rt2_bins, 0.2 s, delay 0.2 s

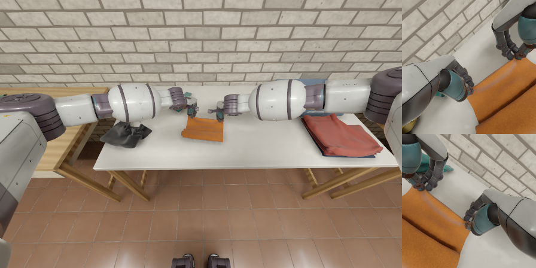R 771 -117 854, 5 1 -100, 100 1 5, 0, tips 22 51 151, 32 68 154, 6 68 153. L 796 55 860, 5 -2 -100, -96 29 -5, 0, tips 23 -53 151, 32 -69 154, 6 -66 152. Base. Head 0 52. Camera 162 0 1484, 62 0 -79, 0 -100 0

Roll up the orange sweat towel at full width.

0 120 129 136 128 121 128 254 128 128 128 128 128 128 128 128 128 118 129 136 127 122 128 255 128 128 128 128 128 128 128 128 128 128 128 128 128 128
